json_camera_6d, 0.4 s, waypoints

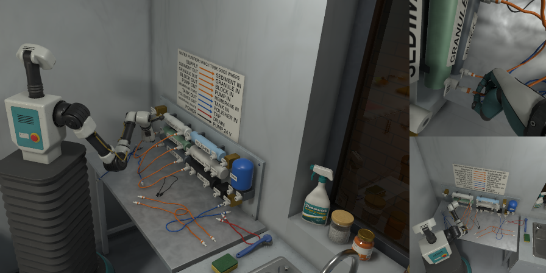R -332 -9 2264, -13 -1 99, 22 97 4, 0, tips 18 37 106, 19 53 108, 7 45 62, -10 43 56, -22 42 51. Base. Camera 1970, 5 -90 -44
{"arm": {"position": [-0.332, -0.009, 2.264], "rotation": [0.966, -0.224, 0.126, 0.220, 0.975, 0.043], "gripper": 0.000, "thumb": [0.018, 0.037, 0.106], "index": [0.019, 0.053, 0.108], "middle": [0.007, 0.045, 0.062], "ring": [-0.010, 0.043, 0.056], "little": [-0.022, 0.042, 0.051]}, "base": [0.000, 0.000, 0.000]}

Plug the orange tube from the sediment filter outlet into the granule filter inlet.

{"arm": {"position": [-0.329, -0.011, 2.265], "rotation": [0.967, -0.224, 0.125, 0.220, 0.975, 0.044], "gripper": 0.000, "thumb": [0.019, 0.048, 0.100], "index": [0.022, 0.042, 0.101], "middle": [0.007, 0.044, 0.063], "ring": [-0.011, 0.043, 0.056], "little": [-0.021, 0.042, 0.051]}, "base": [0.000, 0.000, 0.001]}
